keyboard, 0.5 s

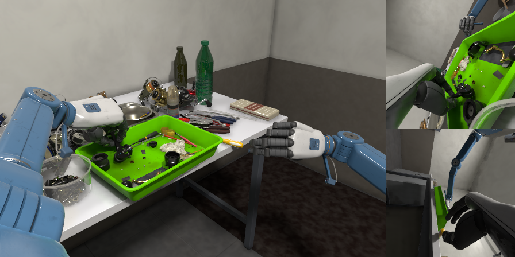R 205 474 822, -87 21 45, -49 -49 -72, 31, tips 22 41 176, 33 93 178, 9 93 178, -14 57 93, -30 56 84. L -239 439 804, 1 84 54, -81 32 -49, 0, tips 22 -54 176, 23 -81 177, 9 -65 89, -15 -60 80, -31 -59 73. Camera 492, 0 44 90, 100 0 0

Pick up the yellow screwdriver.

R> a8 f8 w5 i4 e4 j7 z2 ring 0 0 1
